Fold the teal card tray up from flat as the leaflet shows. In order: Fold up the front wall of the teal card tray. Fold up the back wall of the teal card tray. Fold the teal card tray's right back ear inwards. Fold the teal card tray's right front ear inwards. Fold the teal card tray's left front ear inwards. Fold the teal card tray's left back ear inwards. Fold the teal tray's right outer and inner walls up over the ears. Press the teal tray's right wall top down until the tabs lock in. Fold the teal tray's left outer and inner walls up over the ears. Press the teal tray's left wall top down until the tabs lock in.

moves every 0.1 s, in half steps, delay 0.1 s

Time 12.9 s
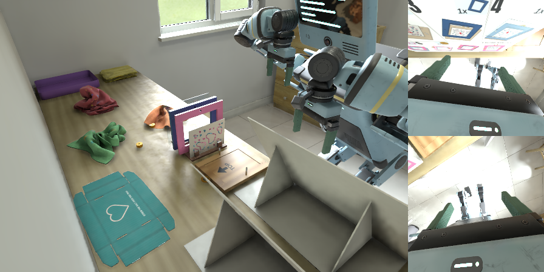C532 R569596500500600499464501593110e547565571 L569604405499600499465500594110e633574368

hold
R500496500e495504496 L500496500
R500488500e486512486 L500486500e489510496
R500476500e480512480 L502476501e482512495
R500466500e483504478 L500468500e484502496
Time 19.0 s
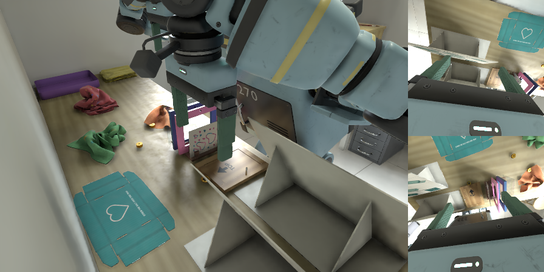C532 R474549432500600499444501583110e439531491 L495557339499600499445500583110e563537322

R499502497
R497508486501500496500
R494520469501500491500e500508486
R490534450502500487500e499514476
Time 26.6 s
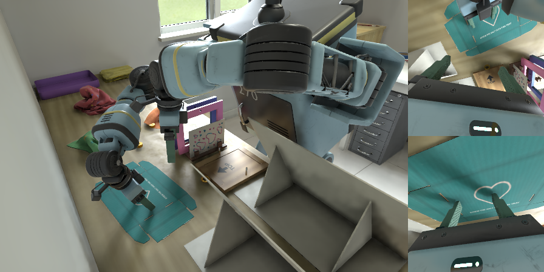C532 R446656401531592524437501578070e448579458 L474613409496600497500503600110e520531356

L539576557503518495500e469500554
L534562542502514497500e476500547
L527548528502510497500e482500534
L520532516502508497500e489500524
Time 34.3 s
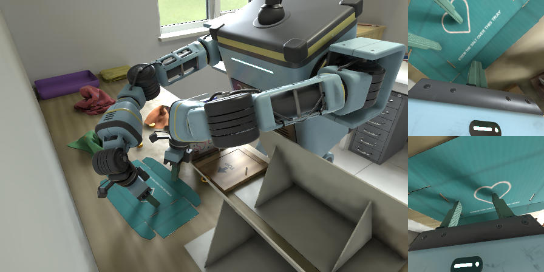C532 R450656404532591525438501578070e446579461 L471650424482598492532513594000e510564364

L533504527510500492500
L523510520507500493500
L513520513504500493500
L507528507503500495500
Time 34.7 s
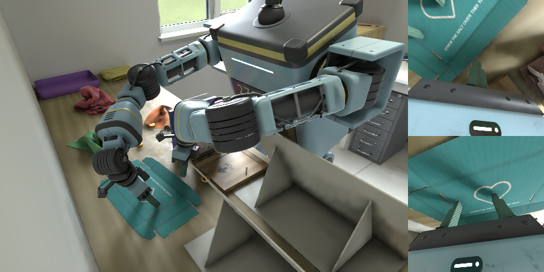C532 R450656404532591525438501578070e446579461 L475653428487599497533507594000e510567364

L503528502501500496500
L500520500
L496510495499500497500
L489504491498500496500
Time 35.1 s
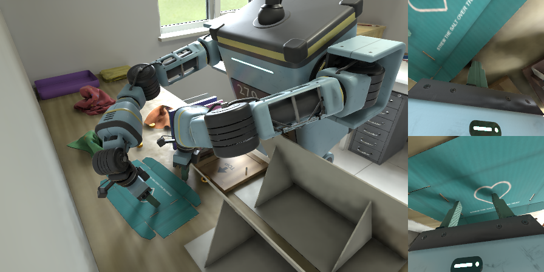C532 R450656404532591525438501578070e446579461 L475657427489599497533507594000e510570365

L488498489497500498500
L487492491497500501500
L484486487497500505500
L481482485496500507500
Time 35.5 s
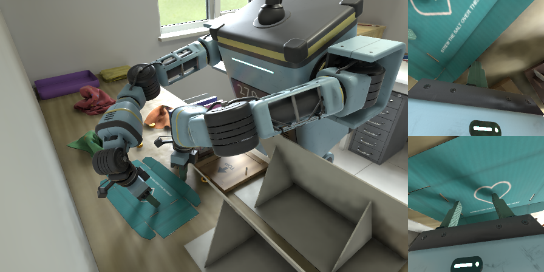C532 R450656404532592525438501578070e446579461 L474654426488599495533509594000e510568365

L476482482496500507500
L474484478496500507500
L471488476494500508500
L469494474493498507500
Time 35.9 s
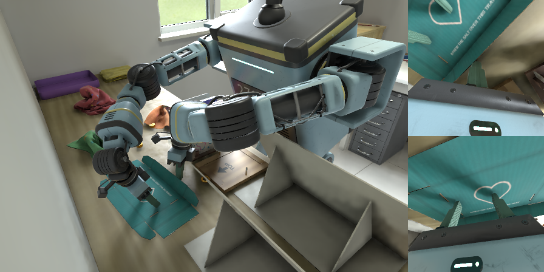C532 R450656404532592524438501578070e446579461 L470651423484598492533513594000e510565364

L471502476494498506500
L472504477493500507500
L474510478489500509500
L476514479487498508500
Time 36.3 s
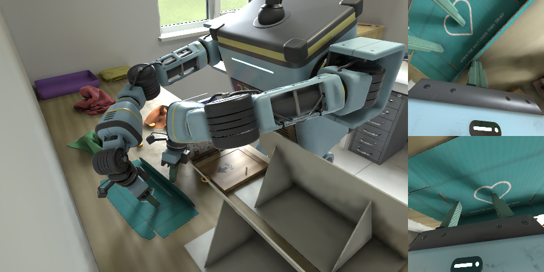C532 R450656404532592525438501578070e446579461 L465651419480597486532520593000e509564365

L478520483488498507500
L481522485490500508500
L486518488494500506500
L489516491
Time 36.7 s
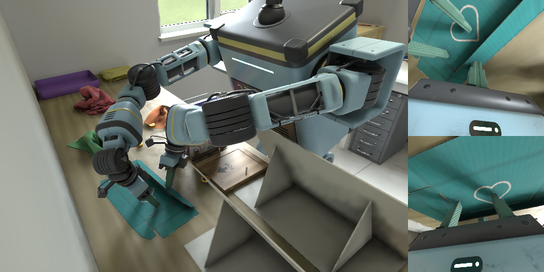C532 R450656404532592524438501578070e446579461 L463654417475595480530527591000e508565368

L489516491
hold
hold
L491514492
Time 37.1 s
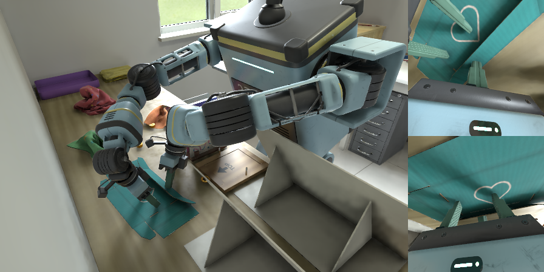C532 R450656404532592524438501578070e446579461 L462654416475595479530528591000e508565368

hold
hold
hold
hold
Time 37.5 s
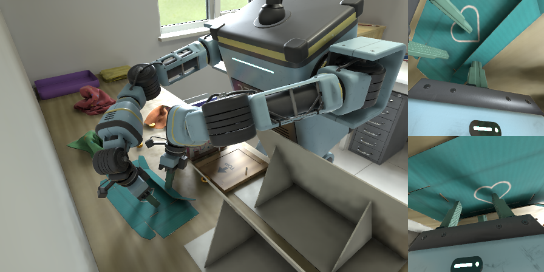C532 R450656404532592524438501578070e446579461 L462655416475595479530528591000e508566368

hold
hold
hold
hold
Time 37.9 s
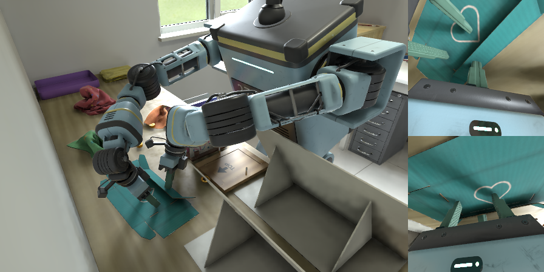C532 R450656404532592524438501578070e446579461 L462655416475595479530528591000e508566368

hold
hold
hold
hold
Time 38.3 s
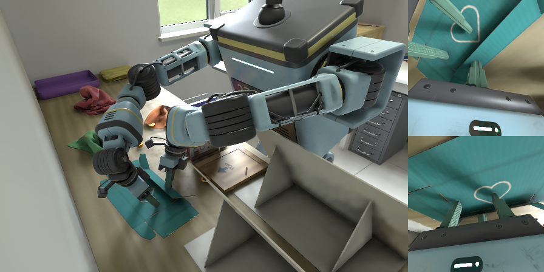C532 R450656404532592524438501578070e446579461 L462655416475595479530528591000e508566368

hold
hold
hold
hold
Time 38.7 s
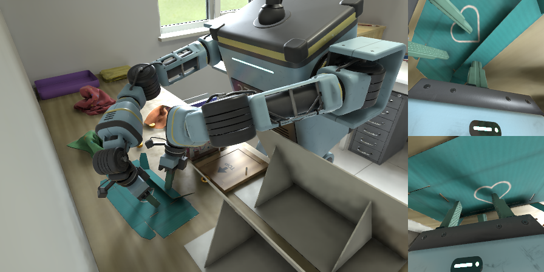C532 R450656404532592524438501578070e446579461 L462655416475595479530528591000e508566368

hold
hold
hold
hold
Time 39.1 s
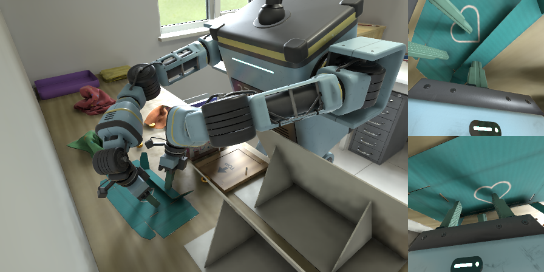C532 R450656404532592524438501578070e446579461 L462655416475595479530528591000e508566368

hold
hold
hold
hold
